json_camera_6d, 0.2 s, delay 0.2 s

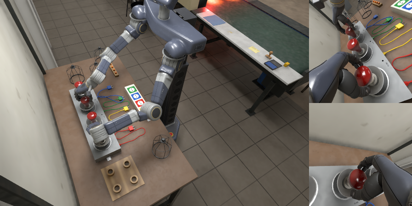R -449 -23 1230, -7 62 78, -99 -14 3, 60, tips 16 9 125, 25 84 126, 7 84 126, -10 42 56, -22 42 51. L -310 182 1078, -7 62 78, 52 69 -50, 60, tips 15 -9 124, 24 -84 126, 7 -84 126, -10 -42 56, -22 -41 51. Base. Camera 1117, 6 -62 -78
{"right": {"position": [-0.449, -0.023, 1.230], "rotation": [-0.125, 0.769, -0.626, -0.990, -0.139, 0.026], "gripper": 0.060, "thumb": [0.016, 0.009, 0.125], "index": [0.025, 0.084, 0.126], "middle": [0.007, 0.084, 0.126], "ring": [-0.010, 0.042, 0.056], "little": [-0.022, 0.042, 0.051]}, "left": {"position": [-0.310, 0.182, 1.078], "rotation": [0.849, -0.376, 0.371, 0.525, 0.687, -0.503], "gripper": 0.060, "thumb": [0.015, -0.009, 0.124], "index": [0.024, -0.084, 0.126], "middle": [0.007, -0.084, 0.126], "ring": [-0.010, -0.042, 0.056], "little": [-0.022, -0.041, 0.051]}, "base": [0.000, 0.000, 0.000]}

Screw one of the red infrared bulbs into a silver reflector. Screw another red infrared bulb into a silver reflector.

{"right": {"position": [-0.450, -0.023, 1.229], "rotation": [0.172, 0.779, -0.603, -0.983, 0.097, -0.156], "gripper": 0.062, "thumb": [0.015, 0.009, 0.125], "index": [0.023, 0.085, 0.126], "middle": [0.007, 0.084, 0.126], "ring": [-0.010, 0.040, 0.062], "little": [-0.021, 0.040, 0.058]}, "left": {"position": [-0.311, 0.182, 1.078], "rotation": [0.664, -0.558, 0.498, 0.745, 0.548, -0.379], "gripper": 0.062, "thumb": [0.015, -0.008, 0.124], "index": [0.024, -0.085, 0.126], "middle": [0.007, -0.085, 0.126], "ring": [-0.010, -0.040, 0.062], "little": [-0.022, -0.039, 0.056]}, "base": [0.000, 0.000, 0.000]}
